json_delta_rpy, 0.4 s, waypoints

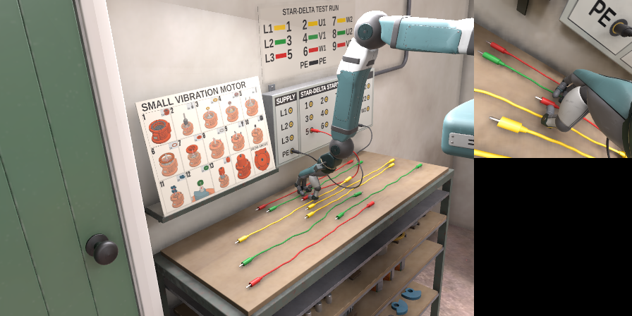R 609 64 872, 3 17 -99, 99 -15 0, 11, tips 17 28 106, 18 65 108, 7 43 75. Camera -183 1025 1472, 72 -61 -33, -66 -74 -9

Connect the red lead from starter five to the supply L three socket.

{"arm": {"position": {"x": -1.8, "y": -0.6, "z": -3.7}, "rotation": {"roll": 0.1, "pitch": -0.1, "yaw": 0.0}, "grip": 0.06, "thumb": {"thumb_x": 0.1, "thumb_y": 5.1, "thumb_z": 1.0}, "index": {"index_x": 0.1, "index_y": -4.5, "index_z": 0.0}, "middle": {"middle_x": 0.0, "middle_y": 0.1, "middle_z": 0.3}}}
